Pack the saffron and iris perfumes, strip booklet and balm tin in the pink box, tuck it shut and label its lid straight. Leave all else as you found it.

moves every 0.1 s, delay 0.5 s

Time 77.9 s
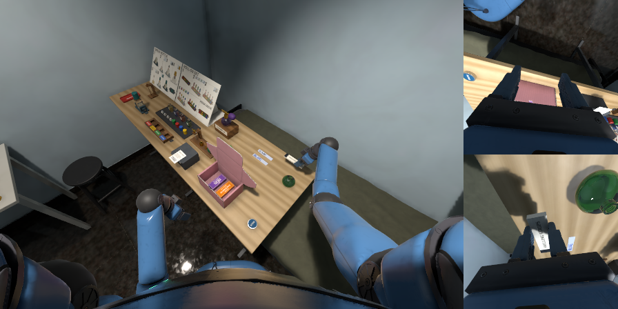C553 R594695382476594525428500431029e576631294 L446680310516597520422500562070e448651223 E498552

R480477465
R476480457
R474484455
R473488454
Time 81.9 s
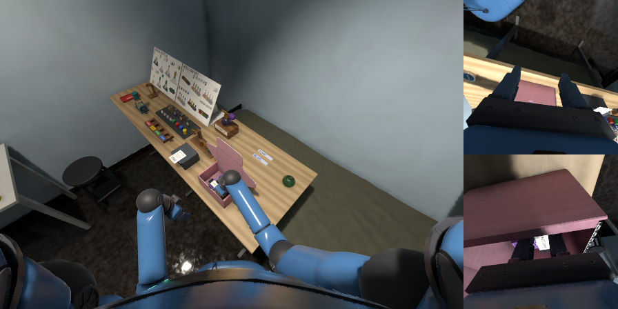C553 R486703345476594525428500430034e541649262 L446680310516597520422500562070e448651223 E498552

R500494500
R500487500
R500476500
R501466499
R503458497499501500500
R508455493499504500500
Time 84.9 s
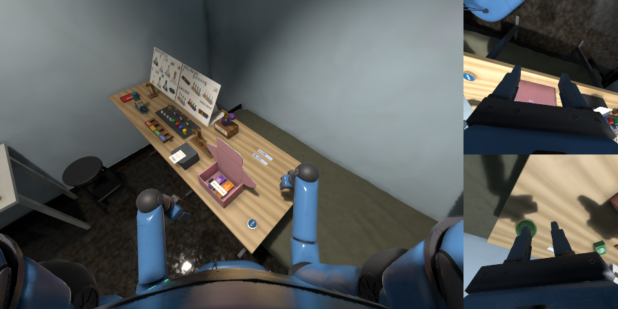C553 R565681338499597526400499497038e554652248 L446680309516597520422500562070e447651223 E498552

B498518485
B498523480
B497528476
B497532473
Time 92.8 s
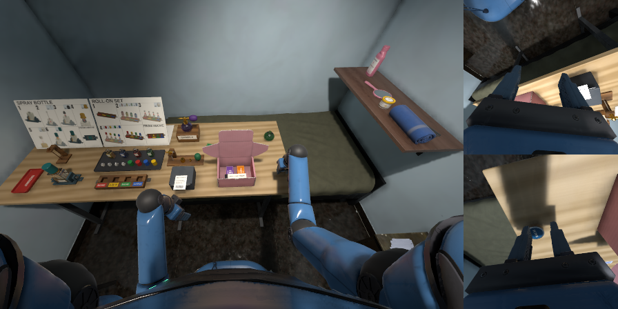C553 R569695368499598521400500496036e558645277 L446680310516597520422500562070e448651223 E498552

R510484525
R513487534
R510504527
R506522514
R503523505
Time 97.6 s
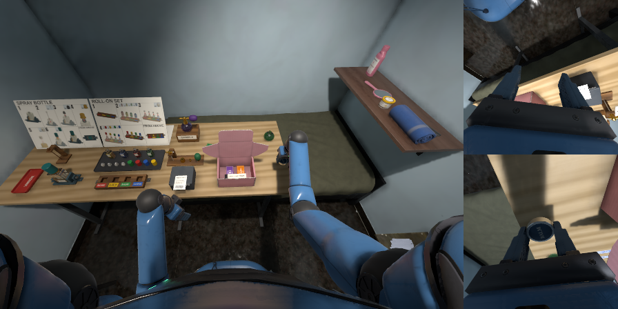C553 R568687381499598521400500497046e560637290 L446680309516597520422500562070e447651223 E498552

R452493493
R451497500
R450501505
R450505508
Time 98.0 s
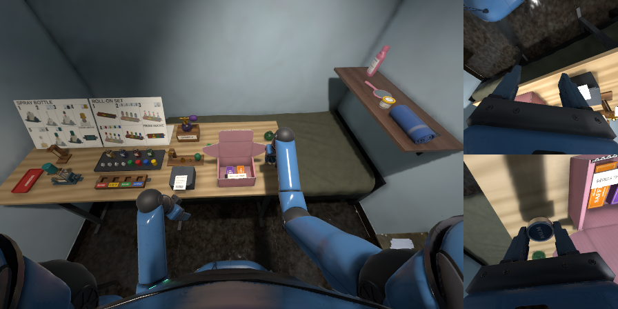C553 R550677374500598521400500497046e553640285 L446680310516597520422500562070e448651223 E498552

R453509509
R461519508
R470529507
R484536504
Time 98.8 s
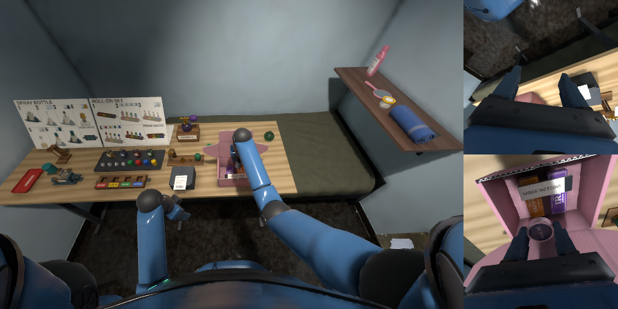C553 R509682376500598520400500497046e537636289 L446680310516597520422500562070e448651223 E498552

R501512500
R500508500
R500506499500500500510
hold
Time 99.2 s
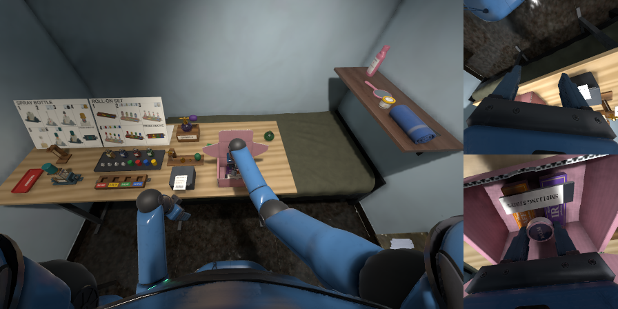C553 R506697377499598520400500497046e534635290 L446680309516597520422500562070e447651223 E498552

hold
hold
hold
hold
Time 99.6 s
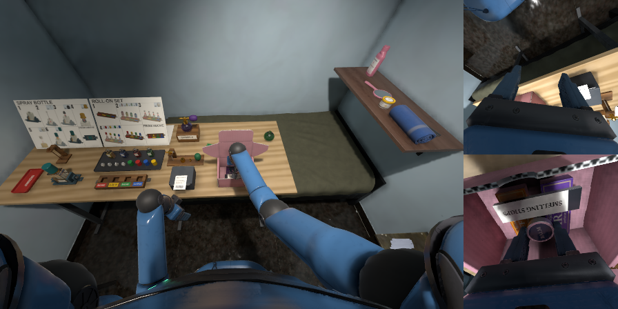C553 R506703377499598521400500497046e535635290 L446680310516597520422500562070e448651223 E498552

hold
hold
R500495500 L500501511500502499460
R500487500 L500502523500504498460
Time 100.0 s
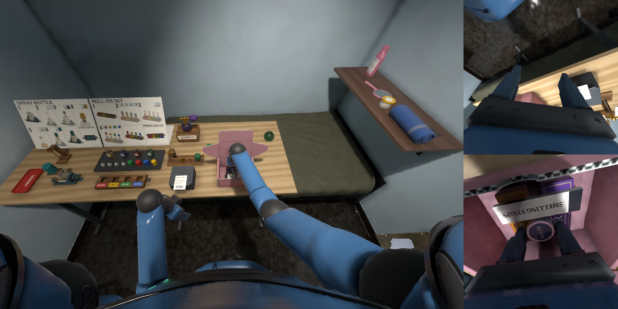C553 R506703377499598521400500496056e534635290 L446680310516597520422500562070e447651223 E498552

R500476501 L500503532500508496460
R501467500 L500504539500513493500
R503458498500498500500 L500503542501515492468
R507455496499496501468 L500501542502515492500
R514466492498490503500 L499499541503515492500
R521480489498485504500 L498497542503514492500
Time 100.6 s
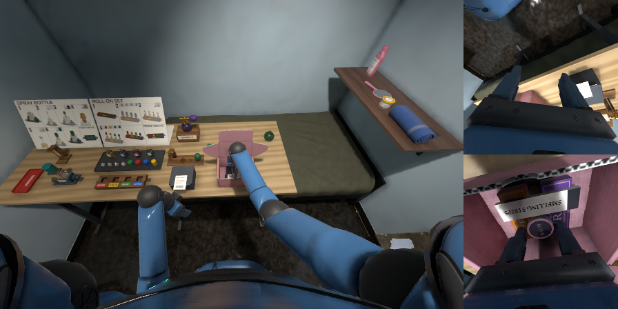C553 R506700377499598521400500497056e535635290 L446681315518596520424501565070e447652229 E498552

R523489489499483505500 L497493544504514492500
R523493490499482505500 L495489544504514491500
R523496491499482505500 L496483543505514491500
R523497493500483506500 L498478542506514491500
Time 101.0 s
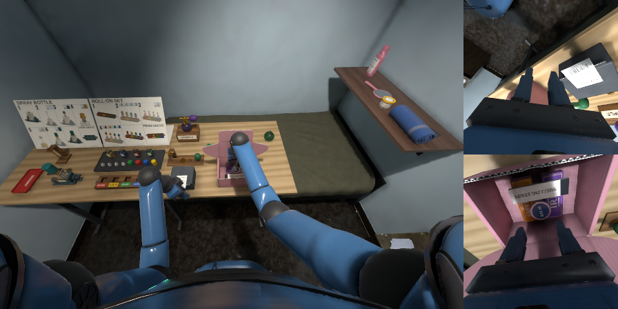C553 R508683376498598521400499493056e536636289 L447682333533593515440508580030e443651249 E498552

R524496494501483506500 L503474540506513491500
R525496495501483506500 L509470538506512491500
R526498496502483506500 L516468536507512491500
R527498498503483506500 L521470534507511491500
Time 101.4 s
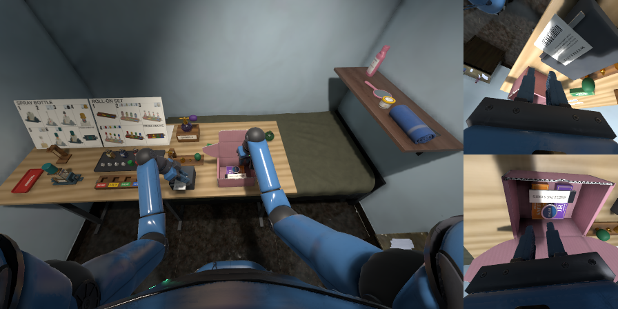C553 R517676371486597517405492469024e543639286 L445680352548587510461511592024e436646271 E498552

R527498500503484506500 L526478531505508493500
R526497503503484507500 L529488526503504496500
R526497504504484507500 L524499515502502498500
R527497506505484507500 L515507504
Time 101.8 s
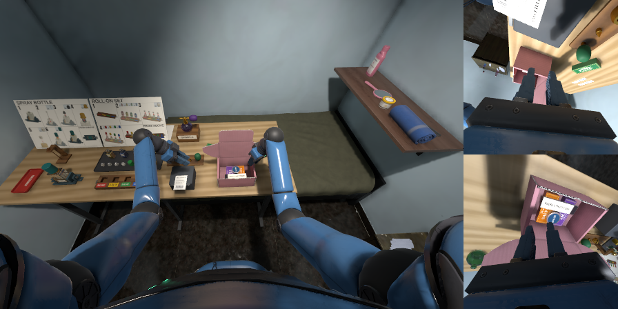C553 R528675368473595513418484445024e550641284 L447669370562578505483507598024e431634291 E498552

R526496507506484507500 L507506500
R525495509506484507500
R525494511506485507500
R524492513507485507500
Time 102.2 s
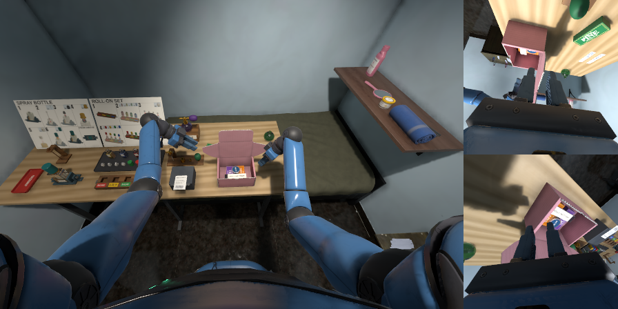C553 R540674368460591508437480425024e557640286 L458659384570571502496501600024e432622305 E498552

R521490516507486508500
R517486518508486508500
R509480520509486508500 L500500499
R498477521508487508500
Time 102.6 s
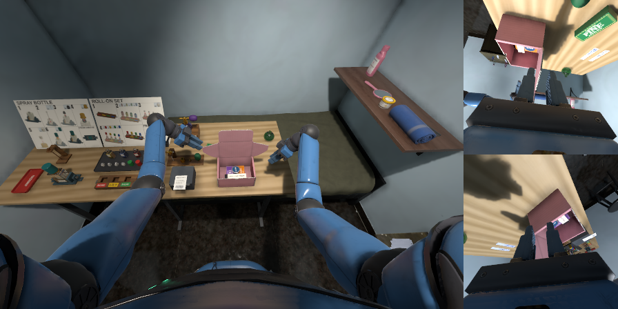C553 R551672372449586504461481410024e564635292 L462661386571571502497500600024e434621305 E498552

R483479520507489506500
R471485518506492505500
R473497510504496503500
R482506503
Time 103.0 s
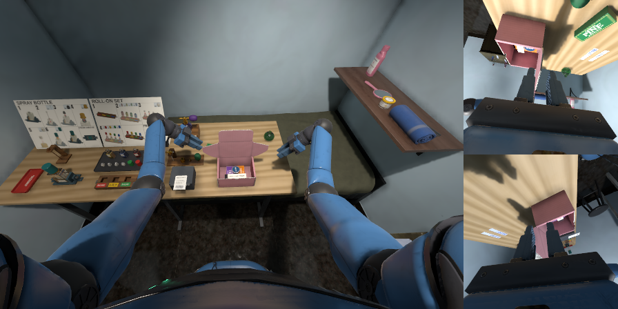C553 R561668379438578501484488402024e573625302 L462661386571571503497500600024e434621305 E498552

R492506500
R499502499500500500500
hold
hold
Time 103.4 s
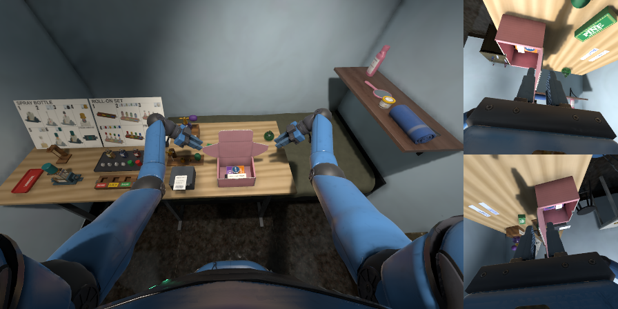C553 R554659388430571497502498400024e574613312 L462661385571571503497500600024e434622305 E498552

R492507500 L508507500
R485514499 L515515501
R484516498 L516516501
R487513499 L513513500
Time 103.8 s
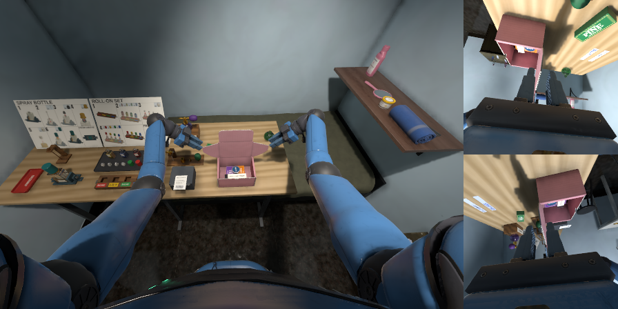C553 R550661388429571497503500400024e572614313 L462661385571571503497500600024e434622305 E498552

R491509500 L510509500
R495505500 L506505500
R497502499
L500500499
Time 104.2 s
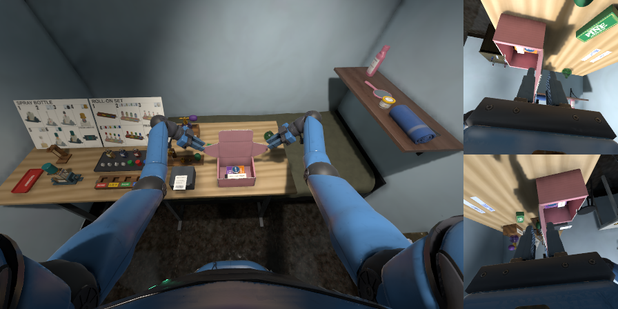C553 R547664388429571497503500400024e570614312 L465664386571571502497500600024e435622305 E498552

hold
R500499500500500500476 L500500500500500500476
hold
hold
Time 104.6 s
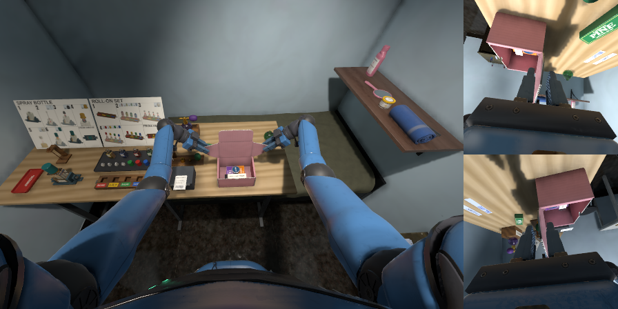C553 R542669388429571497503500400024e568615312 L470669386571571502497500600024e437622305 E498552

hold
hold
hold
L500499499
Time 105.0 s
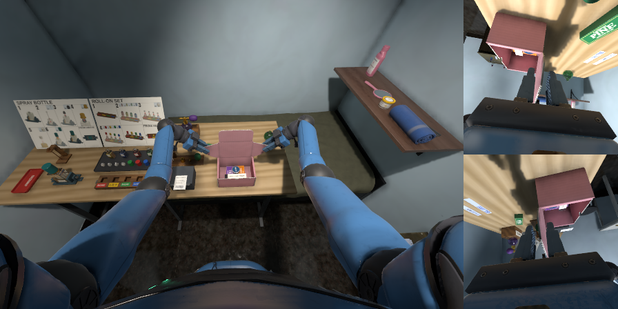C553 R542669388429571497503500400024e568616312 L470669386571571502497500600024e438622305 E498552

R500500498500503500500 L500499498500497500500
R500500497500506500500 L500499497500494500500
R500500494500511500500 L501499494500489500500
R500500491500515500500 L502499492500485500500
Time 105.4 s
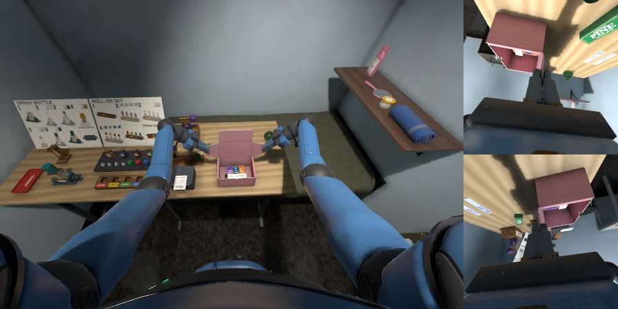C553 R542669388429571497503500400002e568615312 L470669386571571502497500600007e437622305 E498552

R499500490500517500500 L502499490500483500500
R498500490500518500500 L503499490500482500500
R497499490500519500500 L504500491500481500500
R497500491500519500500 L504500491499481500500
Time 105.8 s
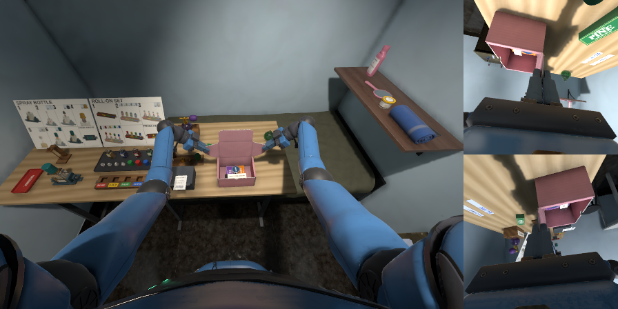C553 R542669387429571501499500400002e567619309 L470669385571571506492500600006e438625302 E498552

R496500492500518500500 L505500491499482500500
R495500492500518500500 L505500492500482500500
R494500492500519500500 L506500493500482500500
R494500492500518500500 L507500493500482500500
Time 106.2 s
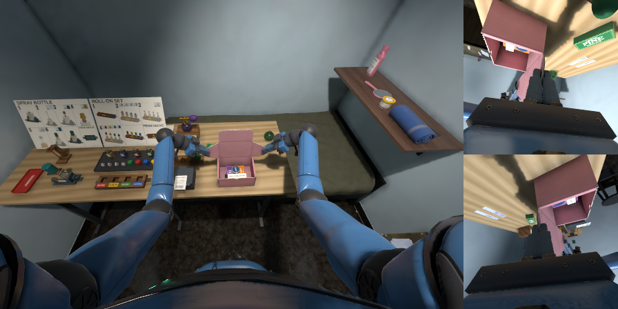C553 R541669384432571518474500404002e565633295 L471669382566571524467499594006e440637288 E498552

R494500493500518500500 L507500493500482500500
R493500493500518500500 L507500494500482500500
R493500494500518500500 L508500495500482500500
R492500495501518500500 L508500495500482500500
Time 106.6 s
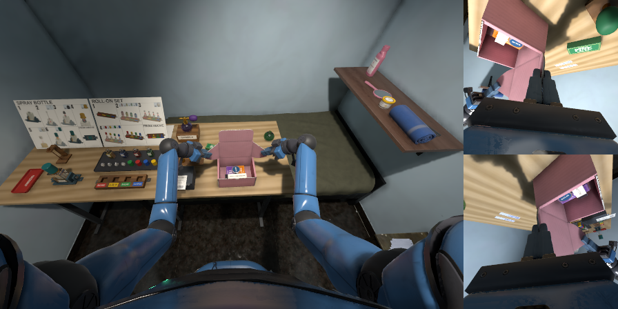C553 R540669380440571537447499415002e561642281 L473669378557571542441500581006e443644275 E498552

R492500495501518500500 L509500496500482500500
R491500495500517500500 L509500496499482500500
R491500496500517500500 L509500497499482500500
R491500497500518500500 L509500498500482500500
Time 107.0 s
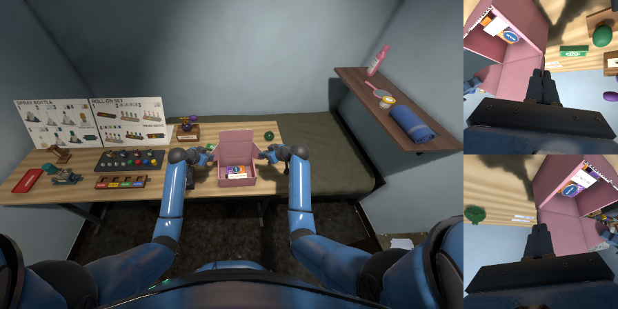C553 R537669377454571553424500435002e556648269 L476669375543571557420500560006e447648264 E498552

R491500498500518500500 L509500498500481500500
R491501498500517500500 L509500498500482500500
R492502497502515501500 L509501498501484499500
R493503496504513501500 L508502497504486499500
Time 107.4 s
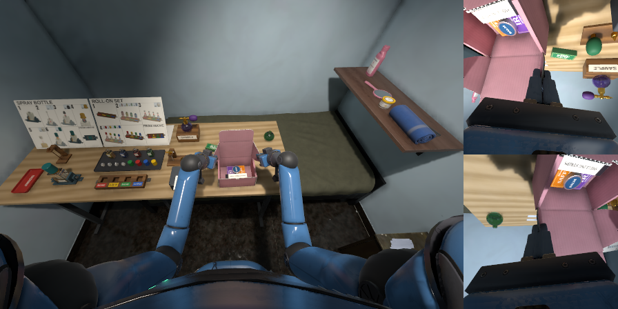C553 R534669375471571564409500459002e553650260 L479669373525571566406500535006e450650259 E498552

R495506494509509501500 L505505494508491500500
R498508492513504501500 L502508492513495500500
R500510490516501501500 L501510490516498500500
R500511490518501501500 L500511490518500500500
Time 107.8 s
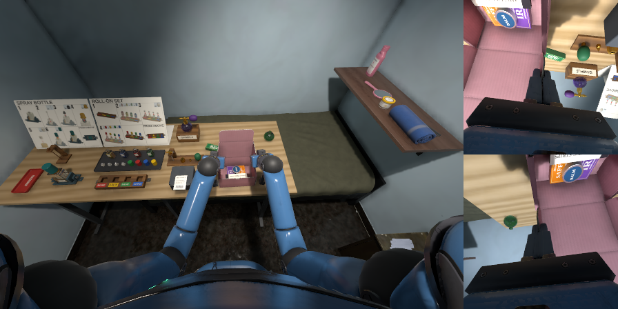C553 R530669374491571570401500487002e550651257 L483669372504570571400499507006e453650258 E498552

R501513491518501500500 L500513490518500500500
R501513492518500500500 L500514491518500500500
R501511494515500500500 L500512494515500500500
R501510496513501500500 L499511495512500500500
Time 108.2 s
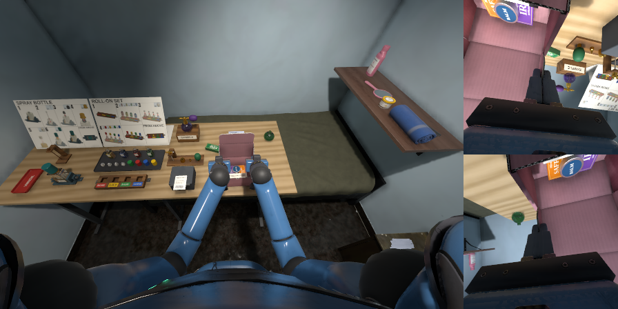C553 R528671371501560580400499502002e550652249 L485671370493560580400500491006e453651253 E498552

R500509497511501500500 L499510496511500500500
R500507497508500500500 L500508496508500500500
R500504498505500500500 L500506497506500500500
R500502499503500500500
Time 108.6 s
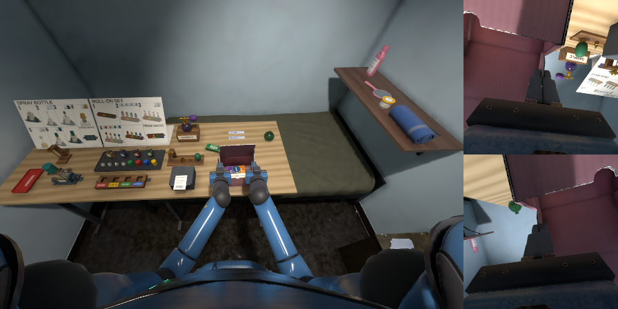C553 R528676368500535594400497501002e554652237 L486676366493535593400502492006e448652243 E498552

hold
hold
L499501499499500500510
hold
